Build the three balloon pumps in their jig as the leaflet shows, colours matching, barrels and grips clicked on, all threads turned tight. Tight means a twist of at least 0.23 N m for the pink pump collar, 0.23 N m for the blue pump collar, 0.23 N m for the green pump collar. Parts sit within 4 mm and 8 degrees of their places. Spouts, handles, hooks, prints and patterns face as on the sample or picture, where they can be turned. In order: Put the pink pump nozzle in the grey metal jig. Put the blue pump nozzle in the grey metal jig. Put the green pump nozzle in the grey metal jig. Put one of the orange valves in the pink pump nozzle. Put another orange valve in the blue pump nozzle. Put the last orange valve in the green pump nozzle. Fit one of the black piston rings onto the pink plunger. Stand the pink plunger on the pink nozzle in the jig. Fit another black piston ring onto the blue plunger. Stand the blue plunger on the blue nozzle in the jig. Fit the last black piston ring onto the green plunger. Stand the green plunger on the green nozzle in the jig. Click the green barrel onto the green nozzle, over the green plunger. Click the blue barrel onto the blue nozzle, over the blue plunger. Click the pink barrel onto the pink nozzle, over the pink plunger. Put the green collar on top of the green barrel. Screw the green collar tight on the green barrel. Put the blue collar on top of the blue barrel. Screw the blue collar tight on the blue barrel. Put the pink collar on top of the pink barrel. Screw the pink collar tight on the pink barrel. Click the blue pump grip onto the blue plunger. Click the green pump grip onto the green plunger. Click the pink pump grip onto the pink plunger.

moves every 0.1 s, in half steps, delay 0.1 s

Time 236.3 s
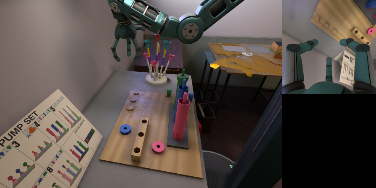C534 R482564423500600500491500400069t500457652i537521652m463522653e545529395

B524500500
B513500500
hold
hold
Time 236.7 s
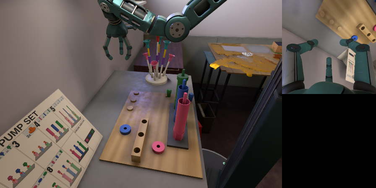C534 R474564427500600500491500400069t500457652i537521652m463522653e535529401

hold
hold
hold
hold
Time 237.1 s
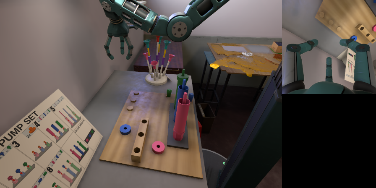C534 R475564427500600500491500400069t500457652i537521652m463522653e535529401

hold
hold
hold
R503498482500494500500
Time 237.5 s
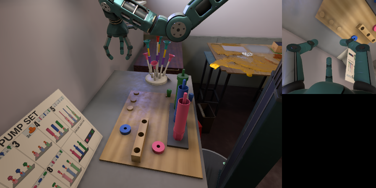C534 R475564427500600500491500400069t500457652i537521652m463522653e535529401

R503500463500486500500
R503504436500478500500
R504504415500470500500
R509510401500466500500
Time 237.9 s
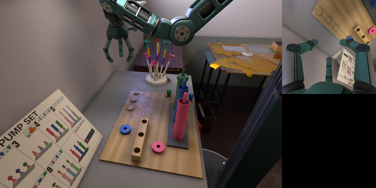C534 R476564417500600500504500400069t500457652i537521652m463522653e537531397

R509518396500464500500
R508530399500462500500
R506544406500462500500
R506558414498462501500
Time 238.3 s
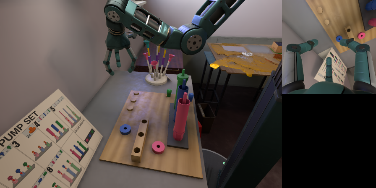C534 R478569395500600501531501405069t500457652i537521652m463522653e543536387

R507570422497462499500
R506580433500464500500
R503588444500464500500
R503596457498462501500
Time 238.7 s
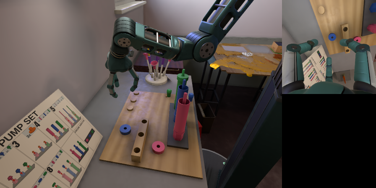C534 R480585379500600501556501417069t500457652i537521652m463522653e551541381

R502598468498462501500
R502602479499464503500
R502602485499464503500
R501594491499466503500
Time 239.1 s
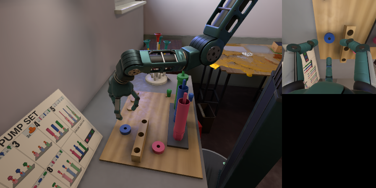C534 R481607372500600500577500436069t500457652i537521652m463522653e556544380

R501582496500472500500
R500558500500482500500
R498534501499492503500
R498516501
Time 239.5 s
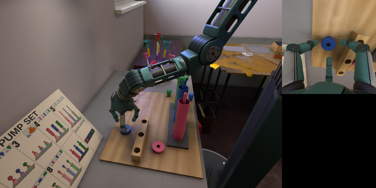C534 R481622371501600500587500451069t500457652i537521652m463522653e556544380

hold
R501500502
hold
hold
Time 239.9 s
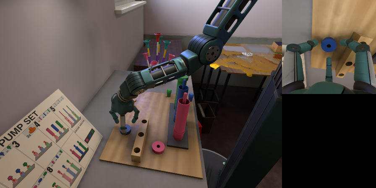C534 R481624371500600500587500451069t500457652i537521652m463522653e556543380

hold
R499512498t500505500i496498500m505497500
R499522496
R499524496t500505500i496498500
R499524498t500505500i496498500m505497500
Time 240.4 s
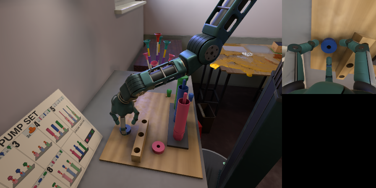C534 R481626371500600500587500451063t500461652i535520652m466520653e554543380

R500518500t500505500i496498500m505497500
R501510502t500505500i496498500m505497500
R500504500500500500500t500505500i496498500m505497500
Rt500505500i496498500m505497500
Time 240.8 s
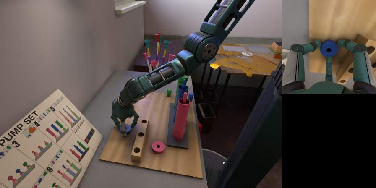C534 R481630371500600500587500451051t500467652i530517652m471517653e552541379

Rt500501500i496498500m501500500
Rt500503499i496498499m505497498
R501498502t500511496i487492495m515492494
R501486502t500519493i479488490m523486489
R500466500t500521492i476486488m526485487
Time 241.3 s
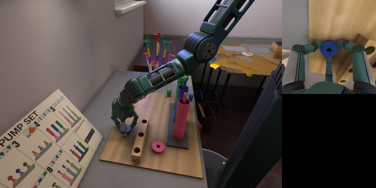C534 R481630371500600500587500452046t500469652i528516652m473516653e552541379

R500440500
R501418502
R499404504t500519492
R498400507
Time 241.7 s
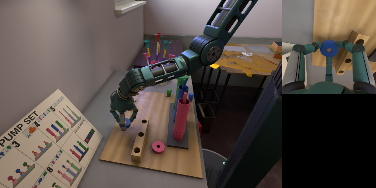C534 R481618371499600500587500451044t500470652i527516652m474515652e558545381

R496398508502502499500
R495396510
R494396514499502498500
R494398521
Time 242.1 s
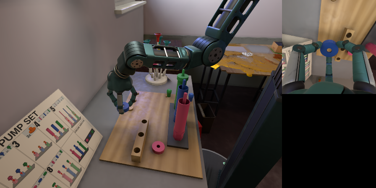C534 R480593373499600501587501451044t500470652i527516652m474515652e558545382

R492400528
R490404535
R486414548
R481426560500502500500
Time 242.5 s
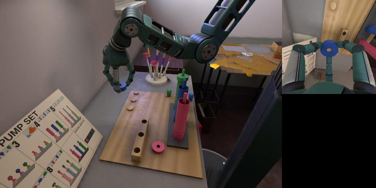C534 R478574378500600500587500450044t500470652i527516652m474515652e553542383

R480448569
R481472571
R486490555
R490496535502500499500
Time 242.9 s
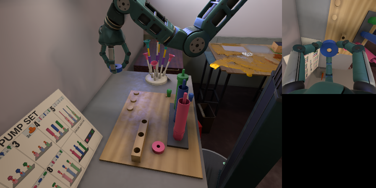C534 R474562394500600500586500449044t500470652i527516652m474515652e545538389

R495498516
R499500504
hold
hold
